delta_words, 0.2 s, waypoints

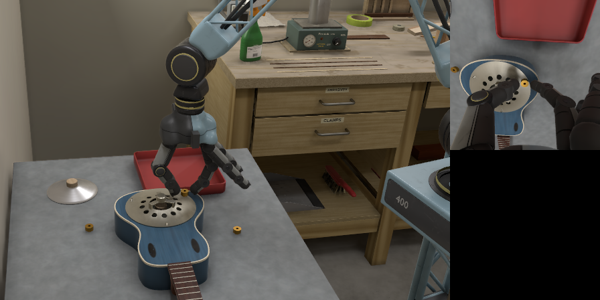R -38 693 1155, -1 100 -1, 96 1 29, 21, tips 0 -23 175, 30 125 157, 0 21 178, -30 122 159. Camera 780, 3 46 89, 100 -7 0

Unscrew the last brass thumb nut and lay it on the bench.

R down 1 cw 14 close 2t500501500i500500500m500498500r500503497
